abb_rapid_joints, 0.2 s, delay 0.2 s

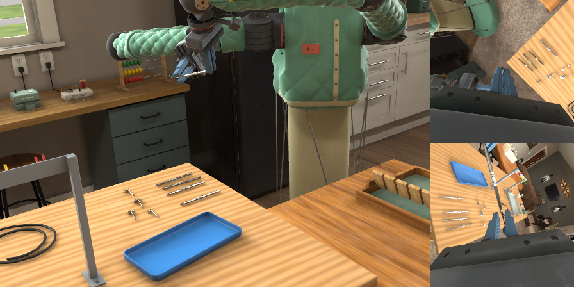R joints 76 82 -68 138 -153 72 6, 689 -434 1096, 92 -21 -34, 23 -40 88, 13. L joints 110 -12 -100 51 135 -104 -48, 758 -331 1136, -41 2 -91, 84 -37 -38, 5. Torso joints 578. Camera 2005 -106 1402, -92 -17 -36, -15 99 -6
T_ROB_R: MoveAbsJ [75.9,82.0,-68.3,138.1,-153.2,72.5,6.1], vmax, fine, tool0;
T_ROB_R: g_MoveTo 12.9;
T_ROB_L: MoveAbsJ [110.3,-12.0,-99.8,50.6,134.8,-103.6,-48.0], vmax, fine, tool0;
T_ROB_L: g_MoveTo 4.7;
Set_torso [578.0];

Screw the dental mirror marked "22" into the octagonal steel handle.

T_ROB_R: MoveAbsJ [75.8,82.0,-68.4,138.1,-153.6,72.3,6.1], vmax, fine, tool0;
T_ROB_L: MoveAbsJ [110.6,-12.2,-100.4,50.2,135.4,-103.9,-48.1], vmax, fine, tool0;
T_ROB_L: g_MoveTo 0.0;
